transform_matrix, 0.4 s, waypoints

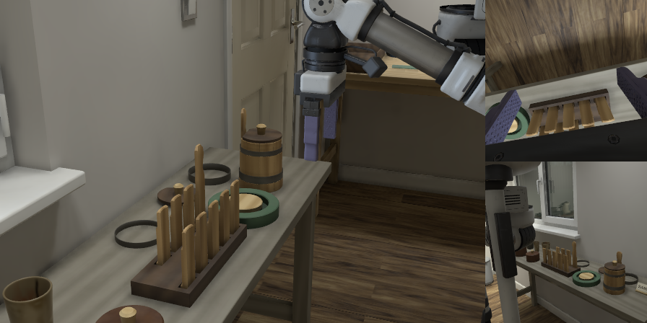R 445 363 306, 0 0 -100, 0 100 0, 110. Base. Camera 229 1261 613, 34 -87 -35, -93 -37 0
matrix: -1.000 -0.001 0.000 0.445 -0.001 1.000 0.000 0.363 0.000 0.000 -1.000 0.306; gripper: 0.110
base: 0.000 0.000 0.000

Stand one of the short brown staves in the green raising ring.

matrix: -0.992 0.128 0.000 0.463 0.128 0.992 -0.001 0.349 -0.001 0.000 -1.000 0.306; gripper: 0.070
